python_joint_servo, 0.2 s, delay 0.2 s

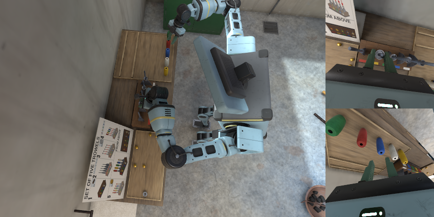R joints 98 90 -68 116 101 -72 -21, 436 -415 178, 29 30 -91, -72 69 0, 32. L joints 128 25 -94 103 -107 83 80, 565 71 228, 50 0 -87, 0 -100 1, 25. Torso joints 422. Base. Camera 425 428 1282, 1 -31 -95, -99 -11 2
right.servo_j([1.718, 1.574, -1.181, 2.025, 1.769, -1.261, -0.367])
right.gripper.move(0.032)
left.servo_j([2.242, 0.433, -1.637, 1.792, -1.867, 1.446, 1.390])
left.gripper.move(0.025)
torso.move(0.422)
base.move(0.000, 0.000, 0.000)

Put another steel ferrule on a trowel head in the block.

right.servo_j([1.719, 1.574, -1.180, 2.025, 1.769, -1.262, -0.366])
left.servo_j([2.175, 0.434, -1.708, 1.819, -1.960, 1.379, 1.449])
left.gripper.move(0.000)
